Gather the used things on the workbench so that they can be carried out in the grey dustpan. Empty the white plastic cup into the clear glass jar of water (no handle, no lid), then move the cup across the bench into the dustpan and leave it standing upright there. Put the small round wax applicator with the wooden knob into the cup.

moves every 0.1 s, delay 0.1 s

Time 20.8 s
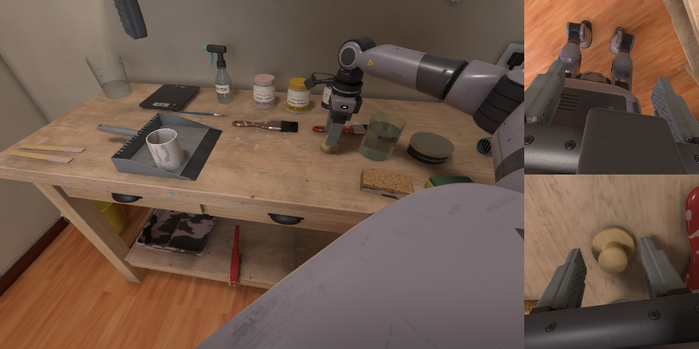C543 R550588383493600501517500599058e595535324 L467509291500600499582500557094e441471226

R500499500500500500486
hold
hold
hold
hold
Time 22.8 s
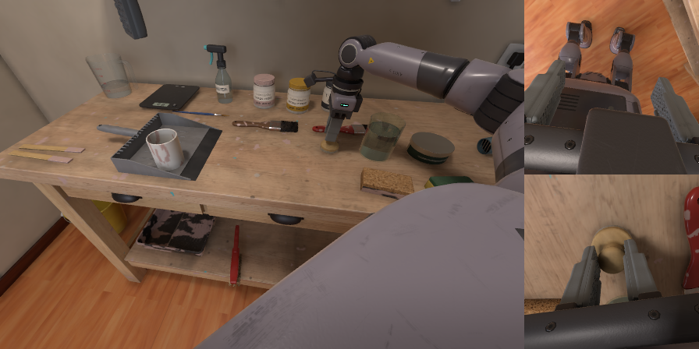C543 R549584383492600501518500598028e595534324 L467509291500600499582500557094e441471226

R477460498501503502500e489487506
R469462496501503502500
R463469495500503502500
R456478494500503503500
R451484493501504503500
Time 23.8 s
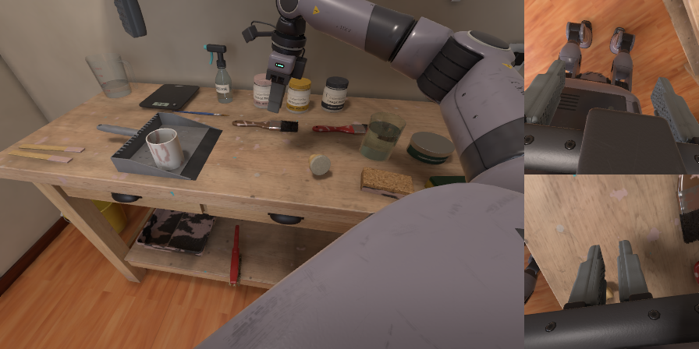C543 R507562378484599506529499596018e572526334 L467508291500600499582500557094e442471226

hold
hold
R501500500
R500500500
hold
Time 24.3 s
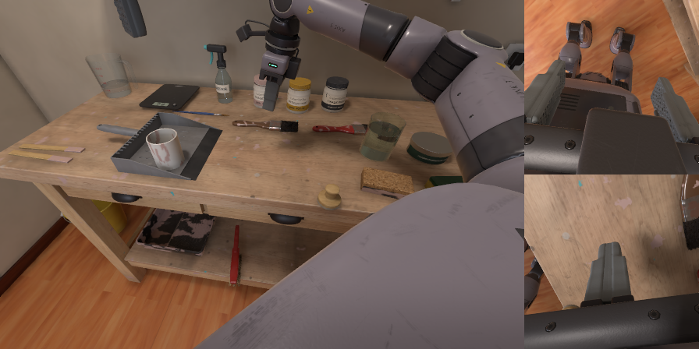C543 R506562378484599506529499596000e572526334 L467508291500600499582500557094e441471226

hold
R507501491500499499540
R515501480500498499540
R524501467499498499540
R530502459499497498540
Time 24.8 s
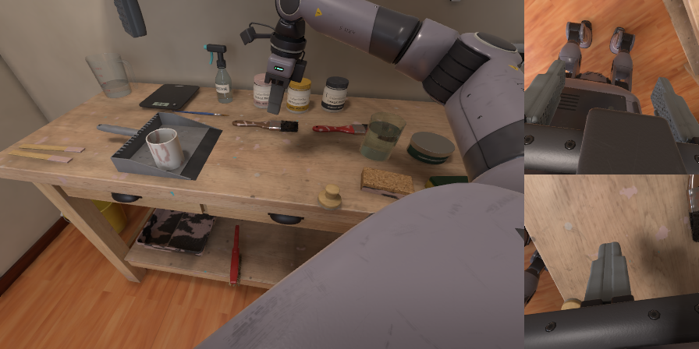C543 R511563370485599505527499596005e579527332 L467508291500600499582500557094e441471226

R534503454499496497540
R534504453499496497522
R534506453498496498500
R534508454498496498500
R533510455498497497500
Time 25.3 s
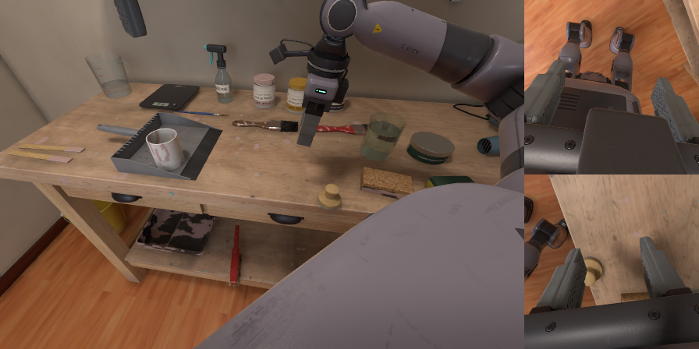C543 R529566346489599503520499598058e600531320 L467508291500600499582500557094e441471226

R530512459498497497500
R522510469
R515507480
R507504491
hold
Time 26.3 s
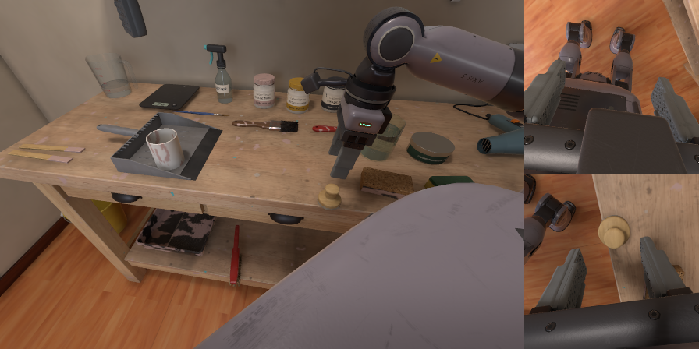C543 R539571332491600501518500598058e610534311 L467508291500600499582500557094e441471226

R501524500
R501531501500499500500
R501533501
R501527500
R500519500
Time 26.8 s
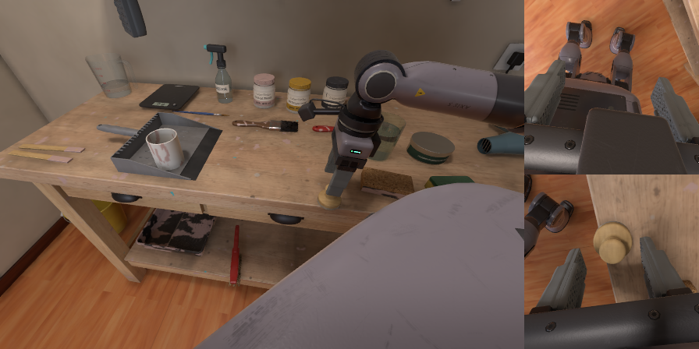C543 R539585333491600501517500599058e612536308 L467508291500600499582500557094e441471226

R500511500
R500505500
hold
R500500500
R500500500500500500486
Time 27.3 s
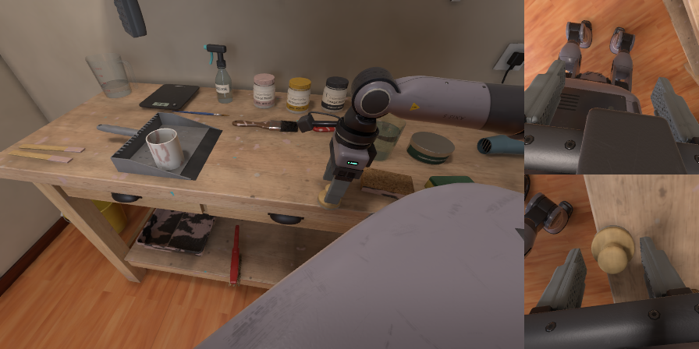C543 R539588333491600501517500599058e612536308 L467508291500600499582500557094e441471226

hold
hold
hold
hold
hold
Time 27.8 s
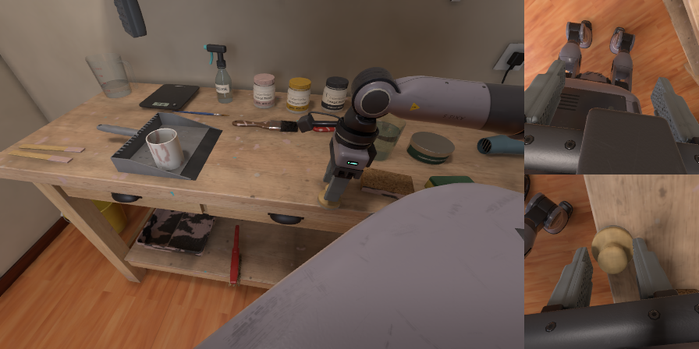C543 R539588332491600501517500599044e612536308 L467508291500600499582500557094e441471226

hold
hold
R500500500500500500460
R500500500500500500460
R500500500500500500460
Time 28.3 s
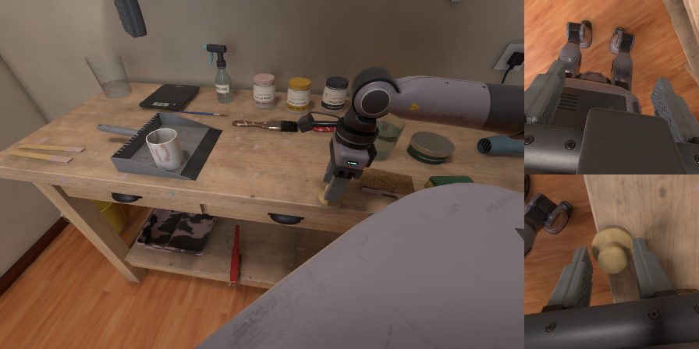C543 R539588332491600501517500599033e612536308 L467508291500600499582500557094e441471226

R500500500500500500466
hold
hold
R497490501500501500500
R493478503501503500500
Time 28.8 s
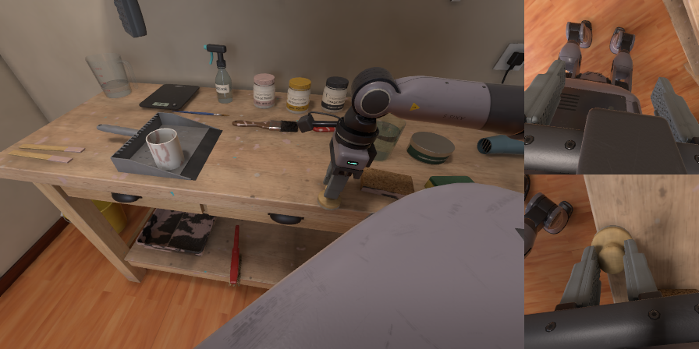C543 R539587333491600501518500598028e612536309 L467508291500600499582500557094e441471226

R486467505501504501500
R480461507501505502500
R474462509501506503500e478490521
R469467511501506503500e474487523
R462476513501507502500
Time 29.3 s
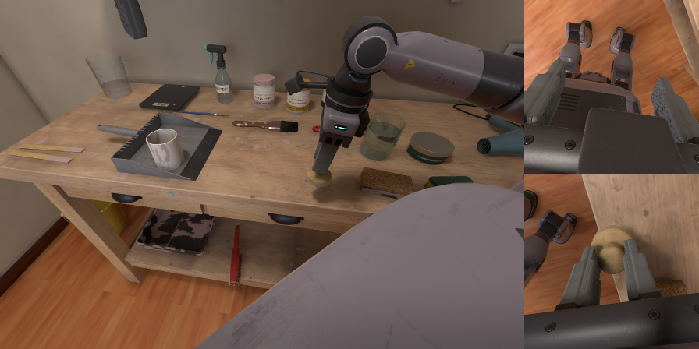C543 R528569337488599504527499596028e602532318 L467509291500600499582500557094e441471226

R456482515501507502500
R451488517501507503500
R449492517502507504500
R448493518502508504500
R447493518502508503500e454489516
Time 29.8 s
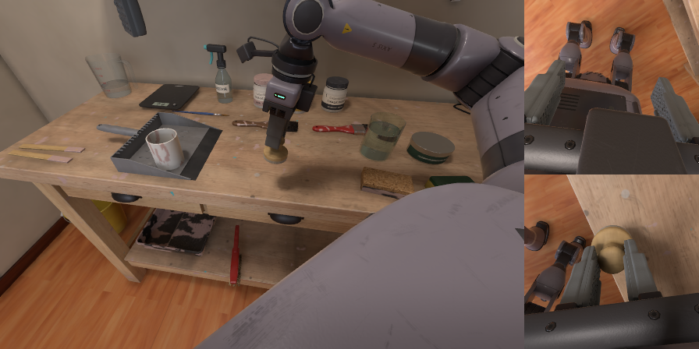C543 R503562345485598508539499592028e581526331 L467508291500600499582500557094e441471226

R446494519502508503500e454488512
R447494519502507503500e452491509
R447494519502507504500e451493506
R447494519502507504500
R447495519502508503500
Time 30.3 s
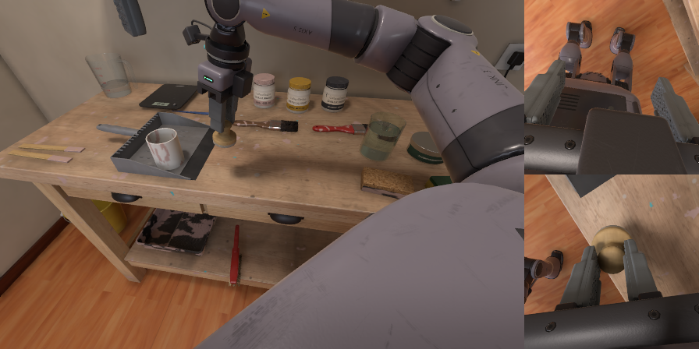C543 R476559355481597512551499586028e555522336 L467508291500600499582500557094e441471226

R447496519502508503500
R448499519502507503500
R449501520502506503500
R451504518502505503500
R455505517502505502500
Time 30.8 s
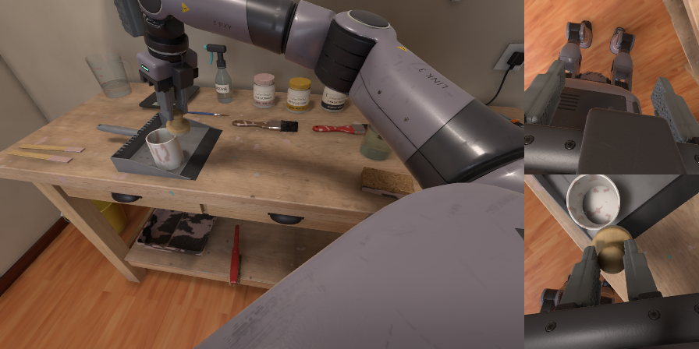C543 R449558365479596516561500579028e527521331 L467508291500600499582500557094e441471226

R465505514
R477504510501502501500
R489502506
R497501503501501501500
hold
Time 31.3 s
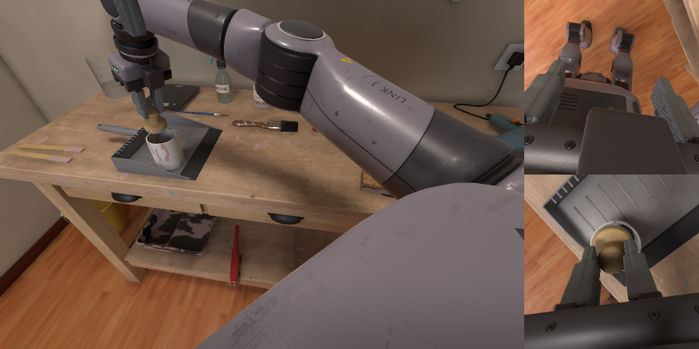C543 R438560369478596519564500577028e511522323 L467508291500600499582500557094e441471226

hold
hold
hold
R501505500
R502511499
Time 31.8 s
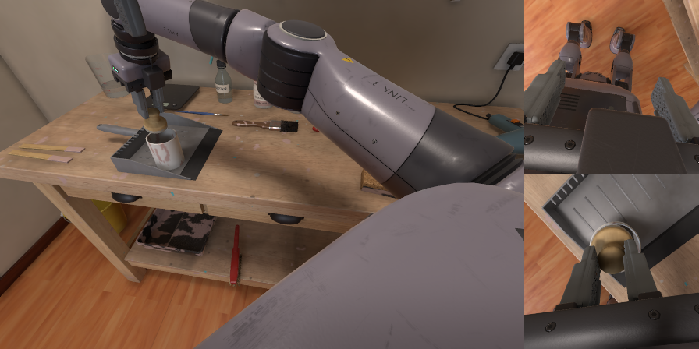C543 R438560369478596519564500577028e512522323 L467508291500600499582500557094e441471226

R502521499
R501529499
R501533499
R500531499
R500526500
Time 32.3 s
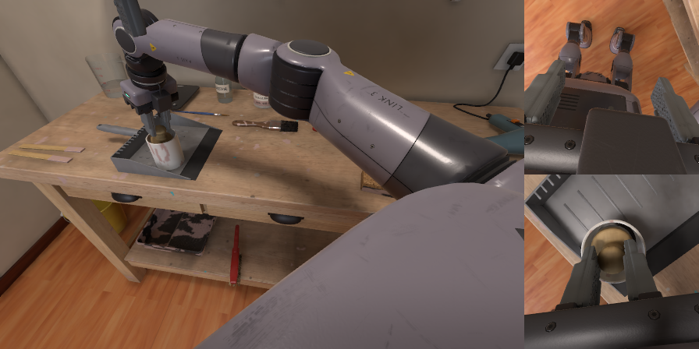C543 R439574369478596519564500576028e516529327 L467508291500600499582500557094e441471226

R500520500
R500513500
R500507500
R500503500
hold
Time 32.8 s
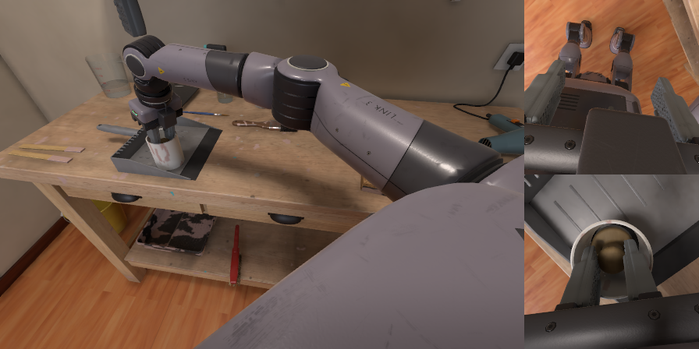C543 R439581369478596519564500576028e516532327 L467508291500600499582500557094e441471226

hold
hold
R500499500500500500510
R500499500500500500506
hold
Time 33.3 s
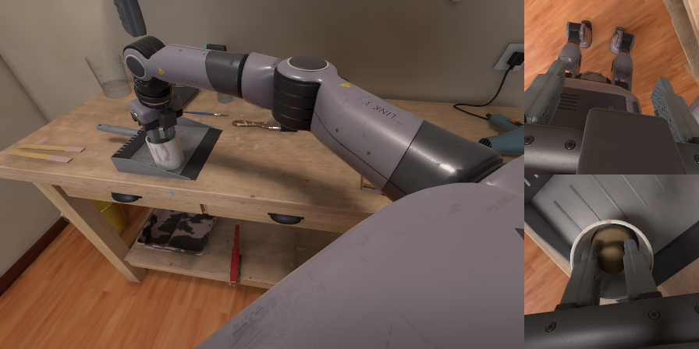C543 R439581369478596519564500576035e516532327 L467508291500600499582500557094e441471226

R500500500
hold
hold
hold
hold
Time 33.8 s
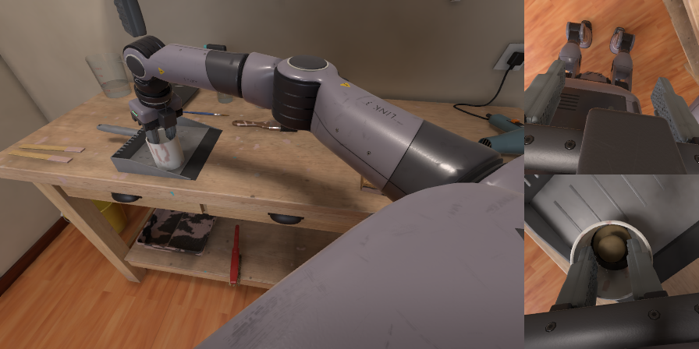C543 R439581369478596519564500576034e516532327 L467508291500600499582500557094e441471226

R500492500
R500483500
R501470498
R505464495
R511462490
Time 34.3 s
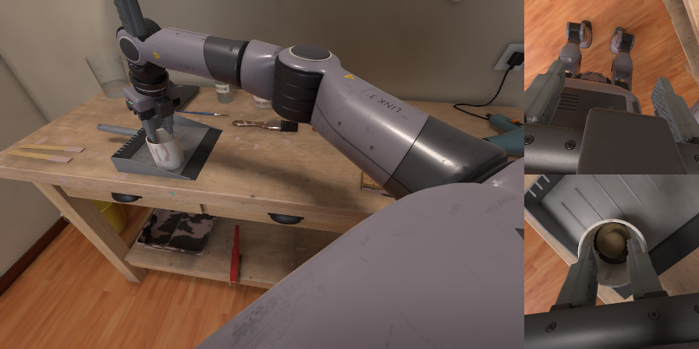C543 R440570368478596519564500577034e517527327 L467508291500600499582500557094e441471226

R517465485500500500540
R523470480500500500540
R525475477499500500540
R521483481499500500540
R513490488499500500540
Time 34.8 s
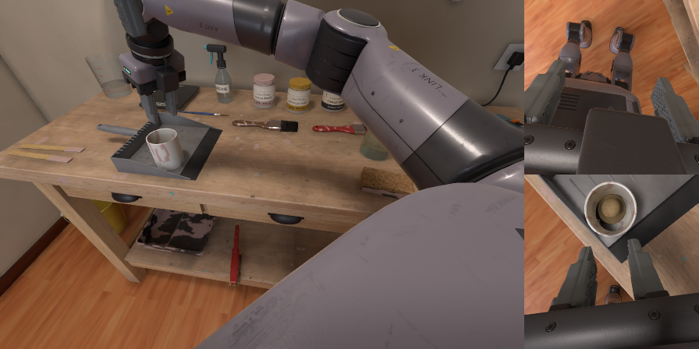C543 R450555358477595519564500577066e531519332 L467508291500600499582500557094e441471226

R506496495499500499528
hold
R500500500500500500500
hold
hold
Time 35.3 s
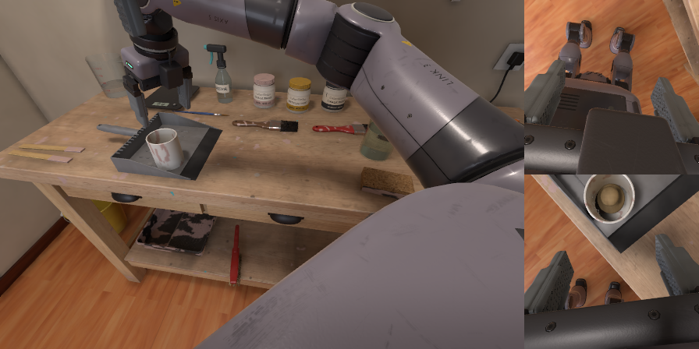C543 R452554357477596519564500577094e533519332 L467508291500600499582500557094e441471226

hold
hold
hold
hold
hold
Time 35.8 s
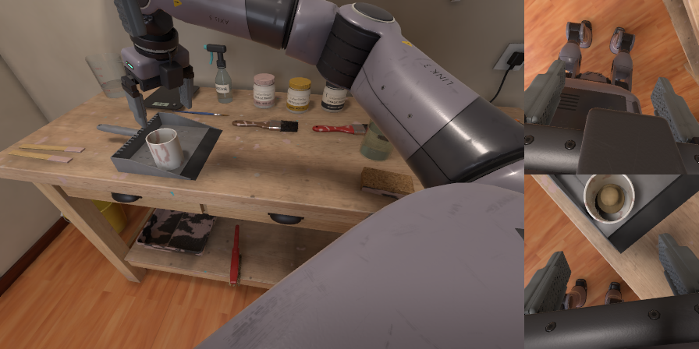C543 R452554357478596519564500577094e533519332 L467508291500600499582500557094e441471226

hold
hold
hold
hold
hold
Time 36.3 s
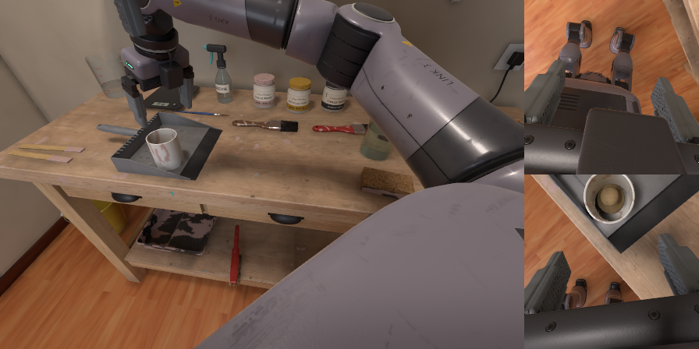C543 R452554357478596519564500577094e533519332 L467508291500600499582500557094e441471226

hold
hold
hold
hold
hold
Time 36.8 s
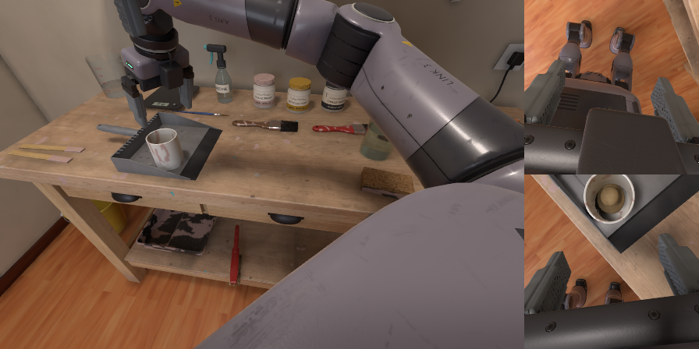C543 R452554357478596519564500577094e533519332 L467508291500600499582500557094e441471226

done
